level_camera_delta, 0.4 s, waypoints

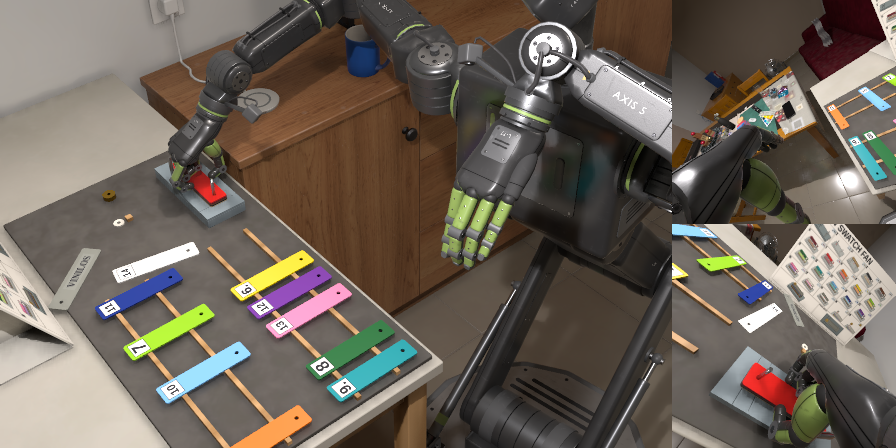R -315 1068 1363, 1 100 3, -80 2 -59, 19, tips 17 23 107, 17 69 108, 6 45 62, -10 43 56, -22 42 51. L 133 754 857, 0 100 0, 67 0 74, 96, tips 15 12 123, 21 -106 124, 4 -106 125, -13 -107 122, -28 -104 102. Base. Camera 1945, -4 65 76, 100 6 0

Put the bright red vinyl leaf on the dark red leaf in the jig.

R500500500500500500505t499495501i499505500m500500500r500500500l501499500 L500500500
